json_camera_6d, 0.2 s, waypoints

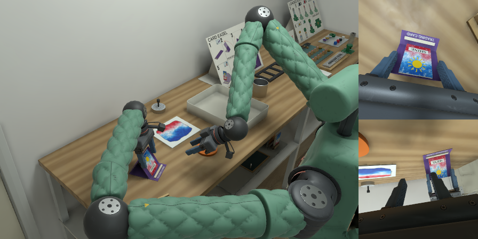R 48 110 1342, -74 37 56, -32 54 -78, 51. L -121 150 1347, 20 84 50, -32 54 -78, 84. Base. Camera 966, 1 -82 -58
{"right": {"position": [0.048, 0.110, 1.342], "rotation": [0.588, 0.756, 0.287, -0.315, 0.541, -0.780], "gripper": 0.051}, "left": {"position": [-0.121, 0.150, 1.347], "rotation": [0.926, 0.006, -0.377, -0.320, 0.540, -0.778], "gripper": 0.084}, "base": [0.000, 0.000, 0.000]}

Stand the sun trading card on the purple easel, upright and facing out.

{"right": {"position": [0.048, 0.110, 1.342], "rotation": [0.588, 0.756, 0.287, -0.315, 0.541, -0.780], "gripper": 0.051}, "left": {"position": [-0.118, 0.143, 1.340], "rotation": [0.927, 0.008, -0.376, -0.320, 0.540, -0.778], "gripper": 0.084}, "base": [0.000, 0.000, 0.000]}
